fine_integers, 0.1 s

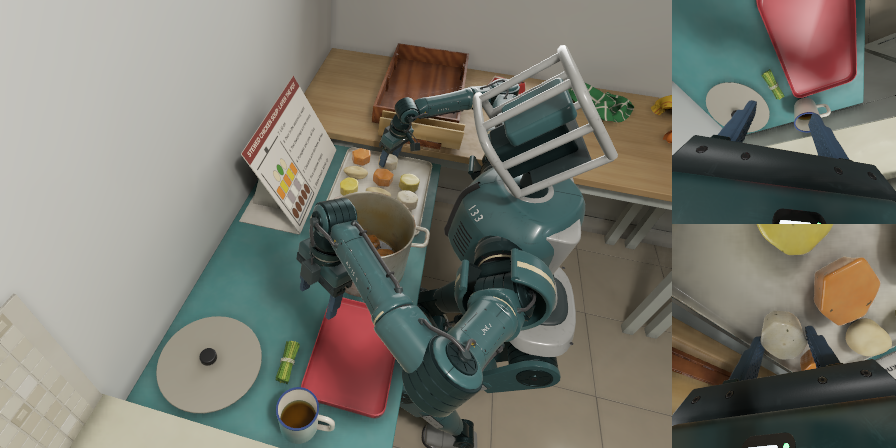R 365 -436 36, 16 -9 -98, 49 87 0, 58. L 396 300 236, 10 15 -98, -81 58 1, 74. Base. Camera 252 782 985, 16 -67 -73, -97 -26 3
36487,-43598,3586,7557,28615,-636,5820,39612,29971,23645,-13642,26550,1298,7388,0,0,0

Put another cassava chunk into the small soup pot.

36488,-43597,5486,7558,28624,-649,5294,39612,29973,23644,-13642,26545,1279,7388,-20,-6,1
